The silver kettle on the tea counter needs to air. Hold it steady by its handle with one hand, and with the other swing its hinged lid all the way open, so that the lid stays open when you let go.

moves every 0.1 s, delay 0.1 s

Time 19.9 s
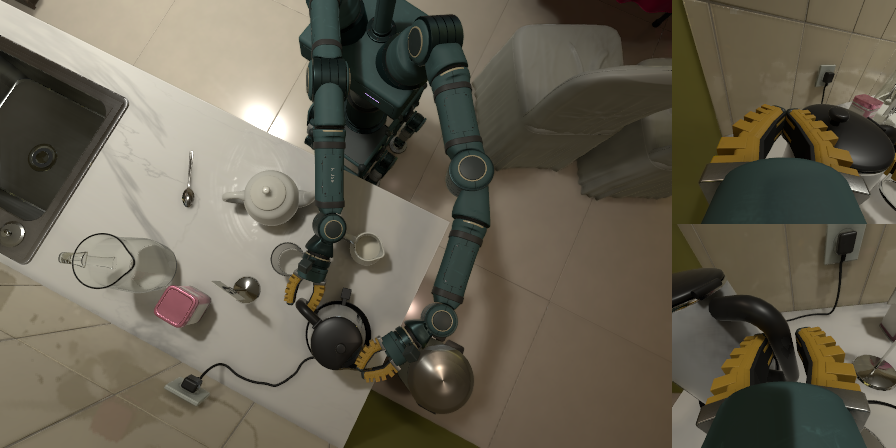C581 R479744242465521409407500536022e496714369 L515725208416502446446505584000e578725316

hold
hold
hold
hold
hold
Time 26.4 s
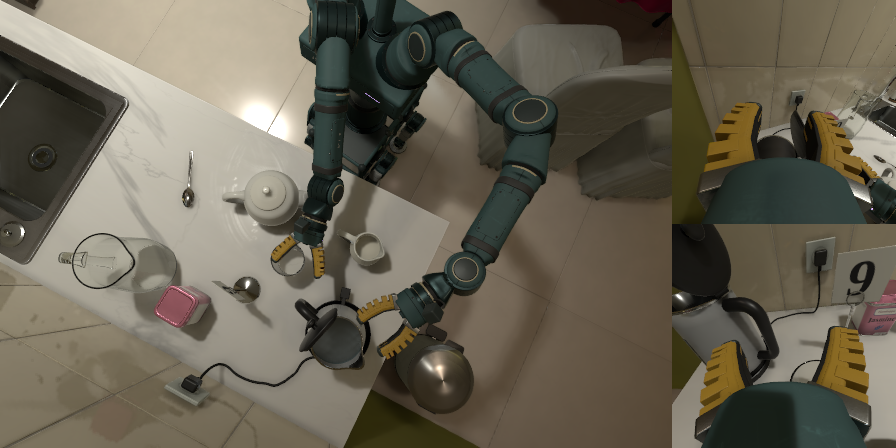C581 R475735265465520409407500536087e497681382 L519685231416508446446500584057e599689332

R495498504e492495503
Re497498501
hold
hold
hold
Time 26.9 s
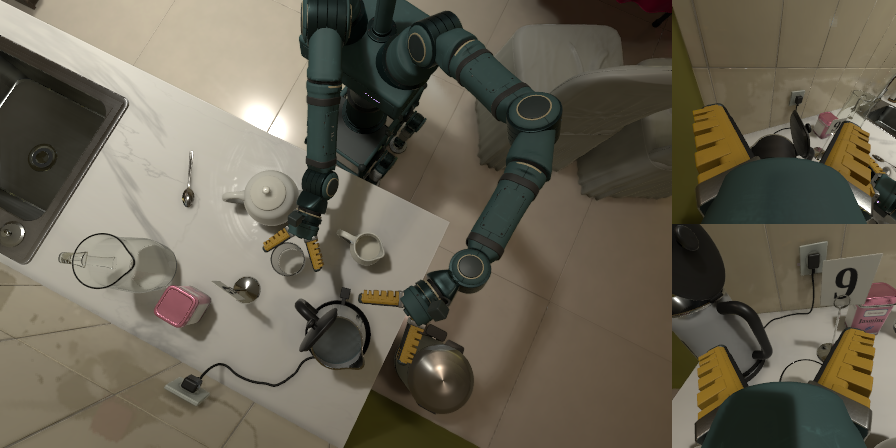C581 R474734266465520409407500536087e495680383 L519685232416508446446500584087e599689333

hold
hold
R499501500
hold
hold
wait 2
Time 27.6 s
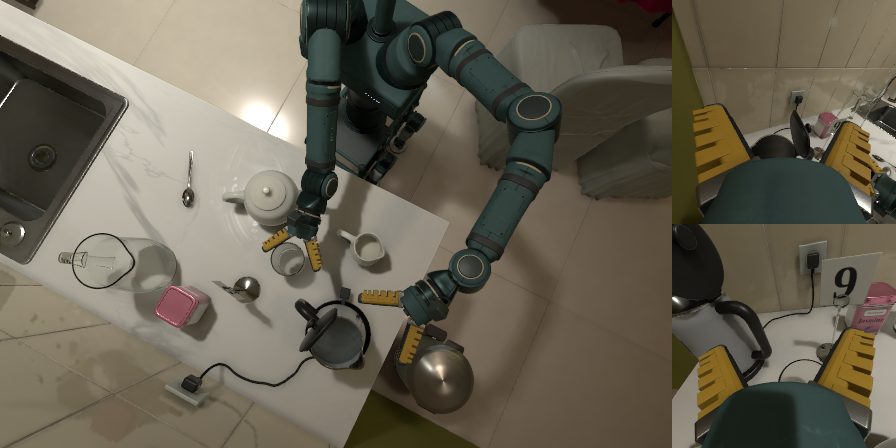C581 R473734266465520409407500536087e495680383 L519685232416508446446500584087e599689333

hold
hold
hold
hold
hold
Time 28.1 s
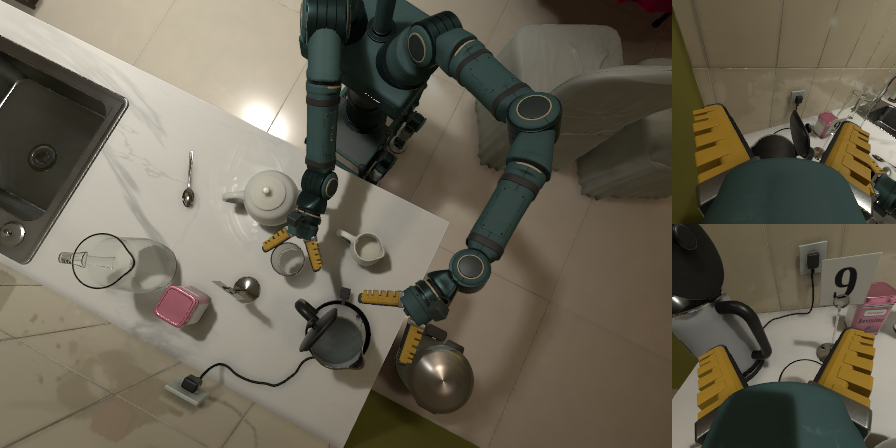C581 R473734266465520409407500536087e495680383 L519685232416508446446500584087e599689333

done
